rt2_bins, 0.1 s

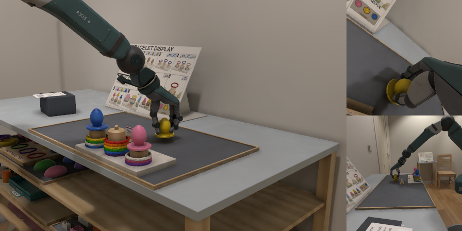R 605 288 845, 0 0 -100, 89 45 0, 22, tips 16 25 124, 24 62 125, 6 61 125. Base. Camera 551 -781 1135, 7 97 -23, 100 -7 0

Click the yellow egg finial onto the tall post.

0 119 118 138 128 127 126 237 128 128 128 128 128 128 128 128 128 128 128 128
